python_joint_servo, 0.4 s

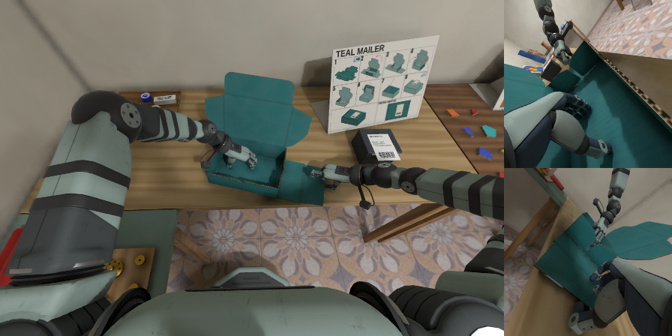R joints 99 66 37 101 -3 -22 -113, 450 -246 8, 14 25 -96, 44 85 29, 28, tips 13 11 90, 13 67 92, 5 37 62, -8 34 55. L joints 105 3 15 75 -25 -29 -79, 516 28 15, 1 -1 -100, 5 100 -1, 62, tips 13 -2 105, 18 -76 105, 4 -76 105, -11 -76 102. Torso joints 725. Base. Head -1 58. Camera 118 -2 644, 53 -1 -85, -2 -100 0
right.servo_j([1.725, 1.152, 0.643, 1.756, -0.055, -0.386, -1.973])
right.gripper.move(0.028)
right.move_thumb(0.013, 0.011, 0.090)
right.move_index(0.013, 0.067, 0.092)
right.move_middle(0.005, 0.037, 0.062)
right.move_ring(-0.008, 0.034, 0.055)
left.servo_j([1.827, 0.054, 0.266, 1.301, -0.444, -0.501, -1.378])
left.gripper.move(0.062)
left.move_thumb(0.013, -0.002, 0.105)
left.move_index(0.018, -0.076, 0.105)
left.move_middle(0.004, -0.076, 0.105)
left.move_ring(-0.011, -0.076, 0.102)
torso.move(0.725)
base.move(0.000, 0.000, 0.000)
head.move(-0.023, 1.012)

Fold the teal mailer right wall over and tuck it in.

right.servo_j([1.659, 1.122, 0.675, 1.737, -0.146, -0.388, -1.946])
right.move_thumb(0.014, 0.011, 0.091)
right.move_index(0.013, 0.067, 0.091)
left.servo_j([1.786, 0.049, 0.267, 1.268, -0.438, -0.509, -1.378])
left.gripper.move(0.046)
left.move_thumb(0.013, -0.011, 0.105)
left.move_middle(0.002, -0.085, 0.107)
left.move_ring(-0.011, -0.077, 0.102)
torso.move(0.724)
head.move(-0.022, 1.012)
